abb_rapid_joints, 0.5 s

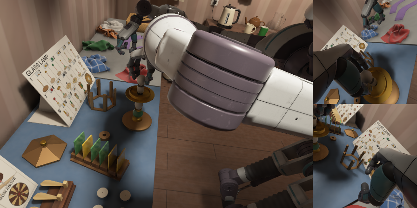R joints 82 63 -38 81 94 -76 -35, 775 -491 967, -4 3 -100, 71 70 0, 16, tips 24 33 134, 25 83 136, 9 54 93. L joints 137 18 -106 107 74 -53 59, 661 -188 1010, -5 1 -100, -76 64 4, 45, tips 22 -25 153, 33 -90 155, 9 -90 155. Torso joints 407. Base. Camera 618 588 1481, -4 -79 -61, -99 -6 14
T_ROB_R: MoveAbsJ [82.3,62.7,-37.7,81.5,94.0,-76.1,-34.5], vmax, fine, tool0;
T_ROB_R: g_MoveTo 15.5;
T_ROB_R: Set_thumb [23.8,32.7,133.5];
T_ROB_R: Set_index [25.4,83.3,135.9];
T_ROB_R: Set_middle [8.7,54.0,92.7];
T_ROB_L: MoveAbsJ [136.9,17.9,-105.8,107.0,74.1,-52.7,58.7], vmax, fine, tool0;
T_ROB_L: g_MoveTo 44.7;
T_ROB_L: Set_thumb [21.9,-25.1,153.2];
T_ROB_L: Set_index [33.3,-90.3,154.9];
T_ROB_L: Set_middle [9.2,-90.1,154.7];
Set_torso [407.1];
Set_base [0.0,0.0,0.0];

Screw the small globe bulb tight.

T_ROB_R: MoveAbsJ [82.2,62.6,-37.8,81.3,93.9,-76.0,-34.6], vmax, fine, tool0;
T_ROB_R: g_MoveTo 15.8;
T_ROB_R: Set_thumb [23.9,32.6,133.5];
T_ROB_R: Set_index [25.2,83.1,135.7];
T_ROB_R: Set_middle [8.7,54.0,92.6];
T_ROB_L: MoveAbsJ [138.5,5.8,-106.0,103.1,73.8,-86.5,116.6], vmax, fine, tool0;
T_ROB_L: g_MoveTo 44.6;
T_ROB_L: Set_thumb [21.9,-25.2,153.2];
T_ROB_L: Set_middle [9.2,-90.0,154.7];
Set_torso [409.2];
Set_base [0.1,0.0,0.0];
